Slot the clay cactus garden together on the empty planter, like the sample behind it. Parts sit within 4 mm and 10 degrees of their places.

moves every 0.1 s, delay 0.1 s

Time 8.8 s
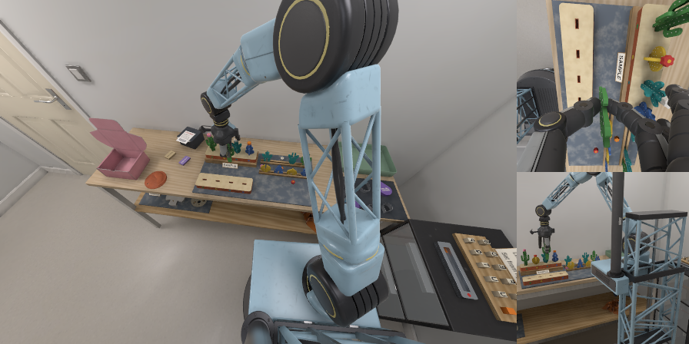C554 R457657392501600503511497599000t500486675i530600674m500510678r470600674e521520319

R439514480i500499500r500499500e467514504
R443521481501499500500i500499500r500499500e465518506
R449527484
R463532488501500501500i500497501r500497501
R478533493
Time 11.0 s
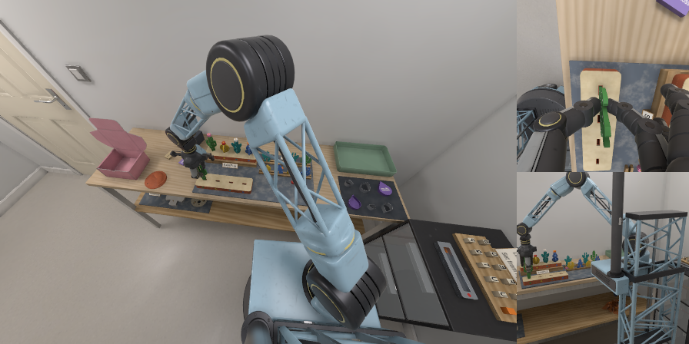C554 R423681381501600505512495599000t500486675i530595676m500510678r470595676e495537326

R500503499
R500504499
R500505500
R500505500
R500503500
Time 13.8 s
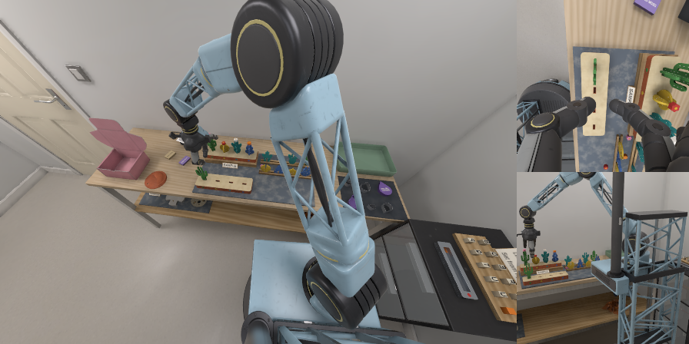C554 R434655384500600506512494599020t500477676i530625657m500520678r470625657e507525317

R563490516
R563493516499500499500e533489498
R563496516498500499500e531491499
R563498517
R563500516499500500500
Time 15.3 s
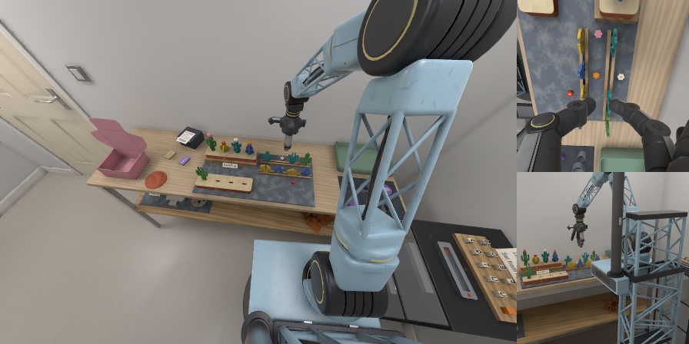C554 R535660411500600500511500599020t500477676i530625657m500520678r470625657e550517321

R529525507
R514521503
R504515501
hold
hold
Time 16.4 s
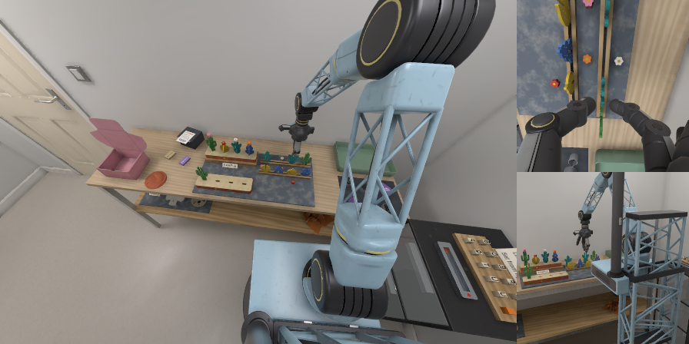C554 R546672414500600500511500599020t500477676i530624657m500520678r470624657e555523331

R500532500
R501532500
R501526500t500503500m500497500
R500517500t500504500m500495500
R499509499t500504500
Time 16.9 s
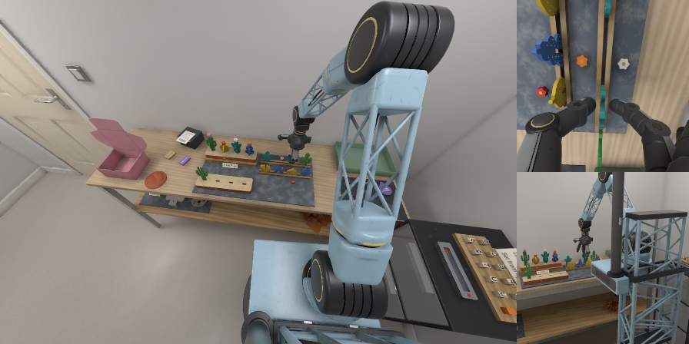C554 R546688414500600500511500599019t500477676i530624657m500520678r470624657e555530339

Rt500504500m500495500
Rt500504500m500495500
Rt500504500m500495500
R500500500t500504500m500495500
Rt500504500m500495500
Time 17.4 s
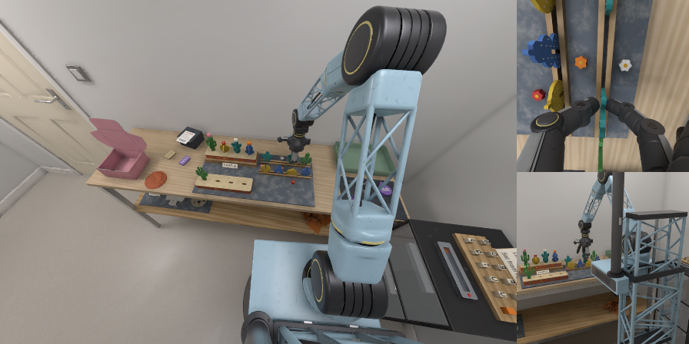C554 R546690414500600500511500599006t500483676i530624657m500512678r470624657e555531341

Rt500501500m500497499
R500497500t500504498i500497503m500491496r500497503
R500490500t500509496i500494505m500485492r500494505
R499482499t500511495i500493506m500483491r500493506
R496474498i500492506m500483492r500492506e503488484
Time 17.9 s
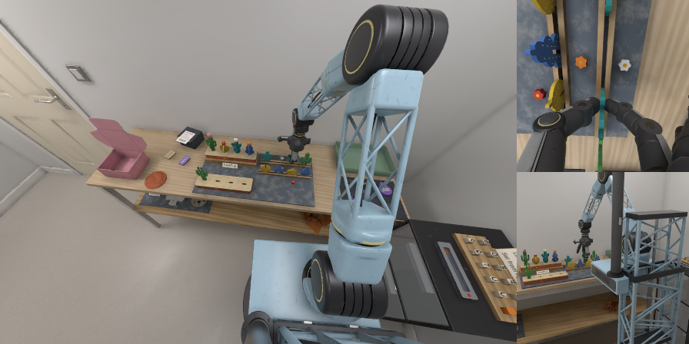C554 R546688414500600500511500599001t500485675i530622659m500510678r470622659e555530340

R487469494i500492506r500492506e498484480
R473466488i500492506r500492506
R459468483i500492505r500492505
R450474480500500500500i500492505r500492505
R447482478501500500500i500492505r500492505
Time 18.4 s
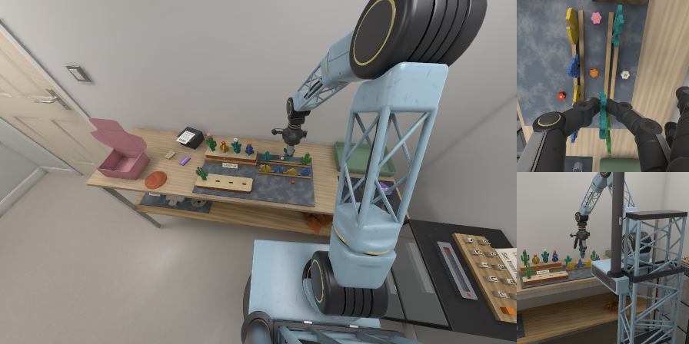C554 R535672409500600501511499599000t500486675i530611668m500509677r470611668e551522328

R445487477i500492505r500492505
R443492476i500492505r500492505
R443495477500500500500i500492504r500492504
R443498476501500500500
R443500476
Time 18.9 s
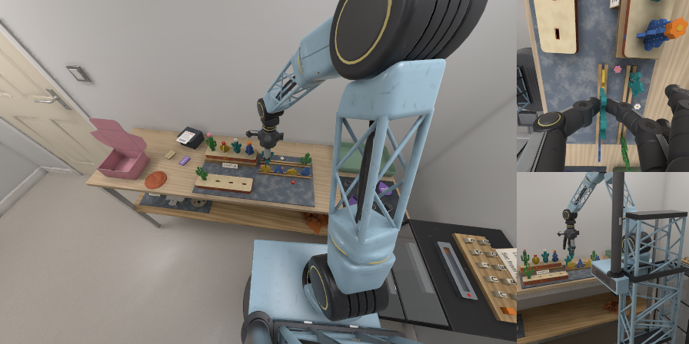C554 R505666396501600502512498599000t500486675i530599675m500509677r470599675e538516318

R444503476i500498501r500498501
R444506477501500501500
R445509477
R447513478
R455518481
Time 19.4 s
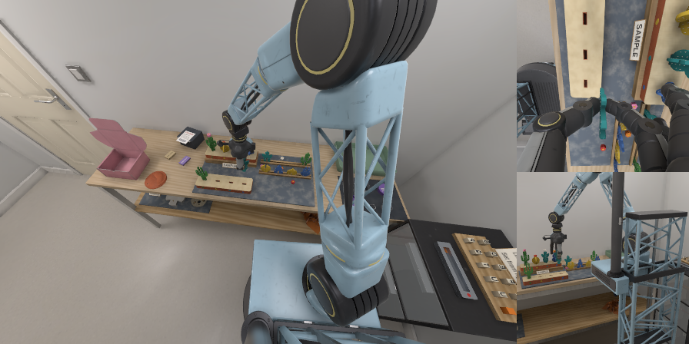C554 R475668383501600504512496599000t500486675i530595676m500509677r470595676e525517315

R467522486
R481522491
R492518497
R498512499
R501505500
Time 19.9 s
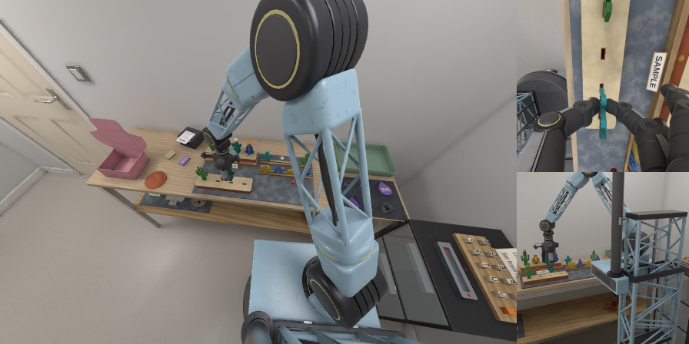C554 R460679376501600504512496599000t500486675i530595676m500509677r470595676e513523319

hold
hold
hold
R500501500
R500503500
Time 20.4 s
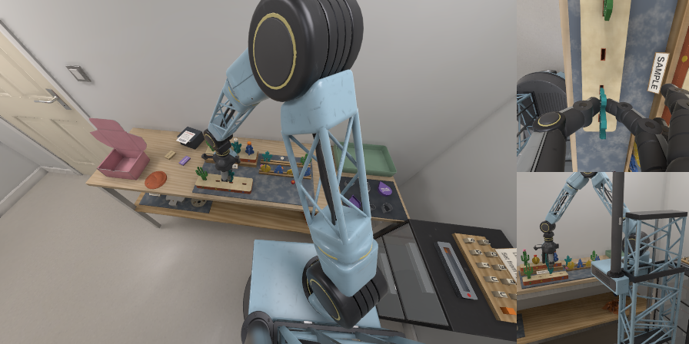C554 R460680376500600504512496599000t500486675i530595676m500509677r470595676e513523319

R500504500
R501505500
R501505500
R500504500
R500503500
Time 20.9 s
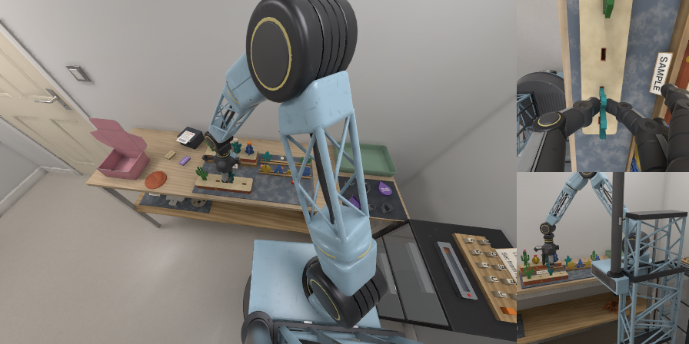C554 R460683376500600504512496599000t500486675i530595676m500509677r470595676e512524321

R500503500
R501503500
R501504500
R500500500
hold
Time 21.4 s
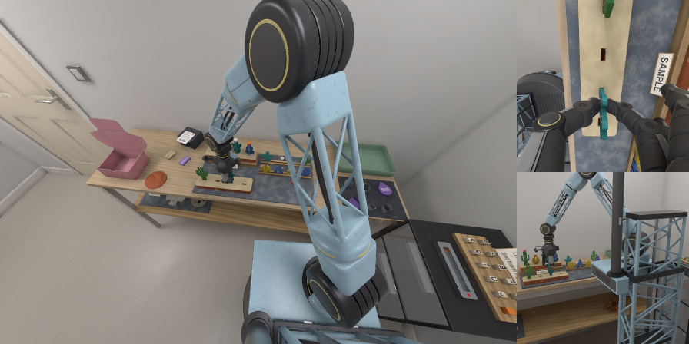C554 R459684376500600504512496599000t500486675i530595676m500510677r470595676e511525321

hold
hold
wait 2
R501499500
R501497500
R501497501500501500500
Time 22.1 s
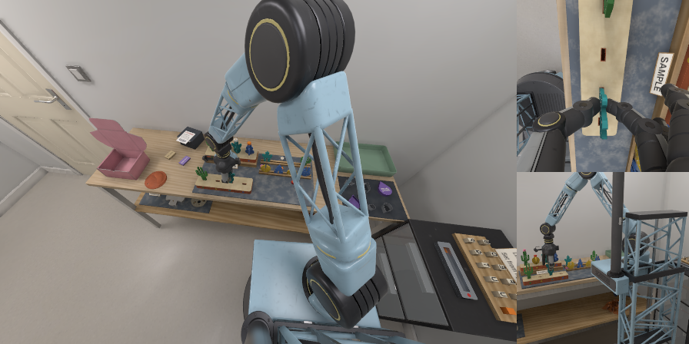C554 R460683376500600504512496599000t500486675i530595676m500509677r470595676e511525321

hold
R500501501
R500503500
R500503500
R500503500
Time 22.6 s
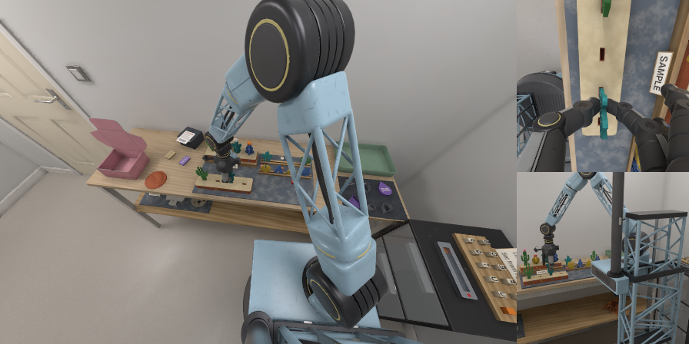C554 R460684377500600504513496599000t500486675i530595676m500509677r470595676e511525321

R500504500
R500500500
hold
hold
hold
hold
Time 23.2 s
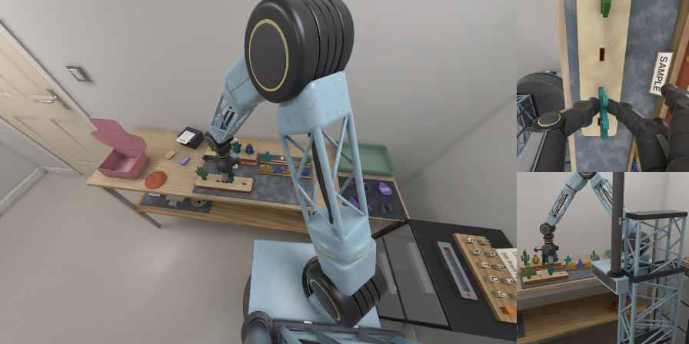C554 R460684377500600504512496599000t500486675i530595676m500510677r470595676e511525321

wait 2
R501498500
R501497500501499500500
hold
R501500500
R501502500
R501503500
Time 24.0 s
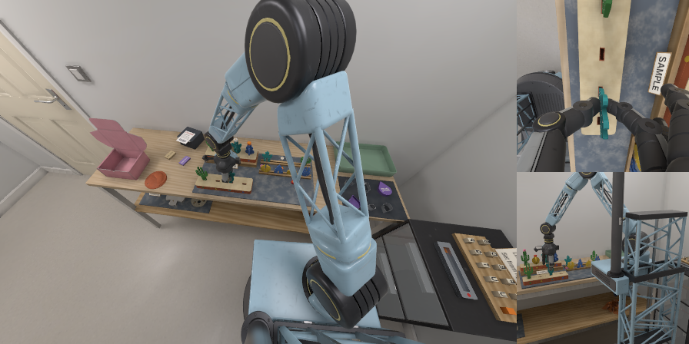C554 R460683377500600505512495599000t500486675i530595676m500510677r470595676e511525321

R500503499
R500503500
R500504500
R500505500
R500505500
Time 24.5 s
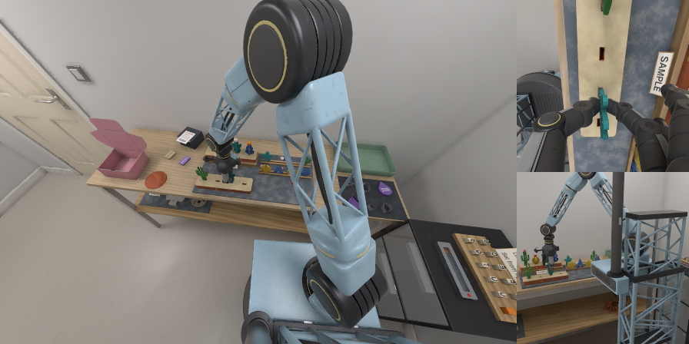C554 R460685377500600505512495599000t500486675i530595676m500510677r470595676e511525321

R500505500
hold
hold
hold
hold
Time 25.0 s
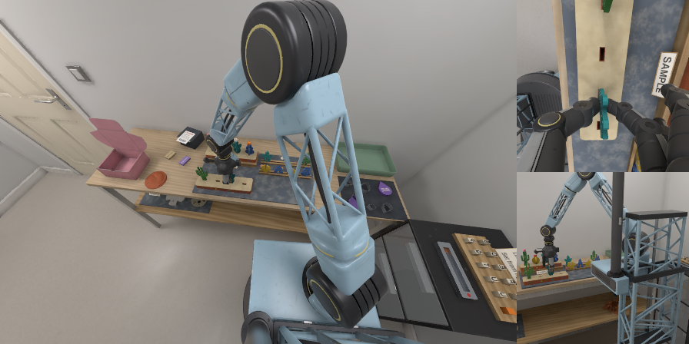C554 R460687377500600505512495599000t500486675i530595676m500510677r470595676e510526322

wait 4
Rt500506498m500491496
R501501500t500501500m500499500
Rt500499500m500501500
hold
Rt500499500m500500499
Rt500499500m500500499
Rt500495500m500504500
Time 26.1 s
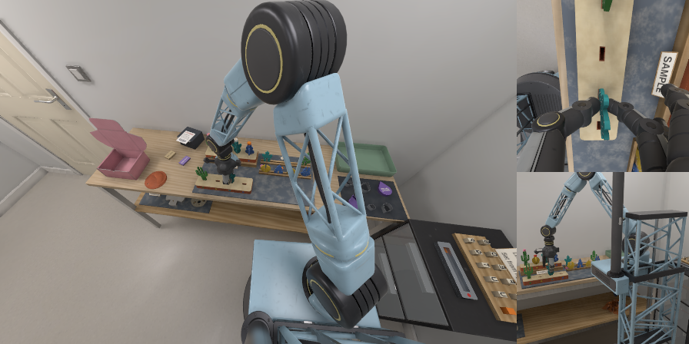C554 R460687377500600505512495599004t500484675i530595676m500512678r470595676e510526322

Rt500491500i500514492m500509500r500514492
Ri500519489r500519489
R500496499t500496500i500520488m500505500r500520488
R500488499t500500501i500517488r500517488
R500478500i500512491r500512491
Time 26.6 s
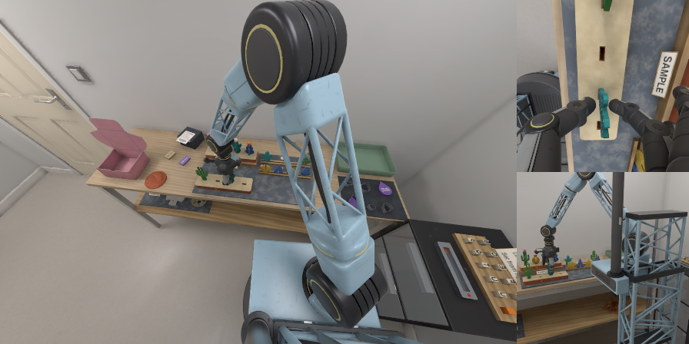C554 R460686377500600505512495599020t500477675i530611667m500520678r470611667e510526322

R500470500i500508493r500508493
R501466500
R501464500i500502498r500502498
R508464503500502499500t500497500m500504501
R523465508500506499500t500493500m500507501
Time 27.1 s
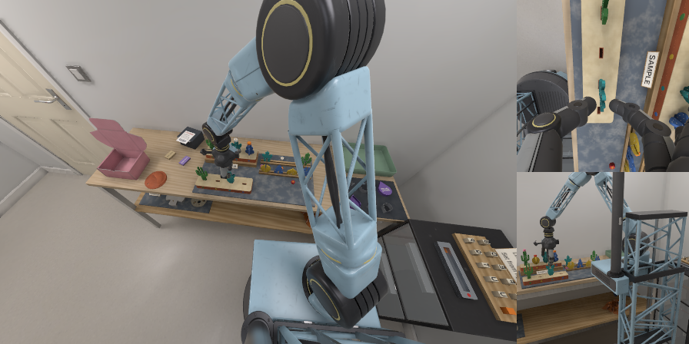C554 R460671377500600505512495599019t500478676i530623658m500520678r470623658e516519314

R539469513499511500500t500491500m500509501
R551477516499517501500m500507500
R556484518499522500500
R558489518499525500500
R559493519499527500500
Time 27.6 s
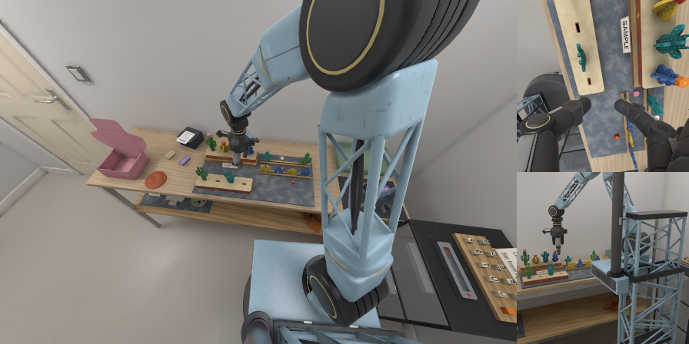C554 R481656384501600504536495593036t500469676i530624657m500529678r470624657e528512306

R560496519499530500500
R559498519499531500500
R559499519499531500500
R560501519499531500500
R560503519500531500500
